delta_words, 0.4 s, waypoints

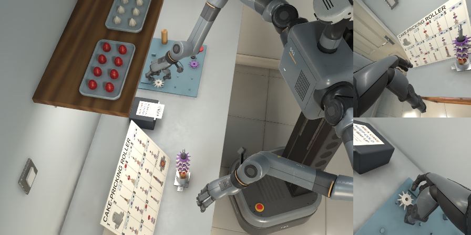R -71 1599 1295, -1 100 -1, -100 -1 3, 25, tips 17 18 107, 26 74 109, 6 44 75, -13 40 67. L 151 1388 600, -1 100 -1, 96 1 28, 96, tips 17 13 122, 29 -106 123, 6 -107 125, -18 -107 121. Base. Camera 2437, 1 83 56, 100 -1 0

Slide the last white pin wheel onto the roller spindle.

R left 3 down 24 ccw 1 close 6t500505501i499495500m500499499r500500500 L right 0 B500500500
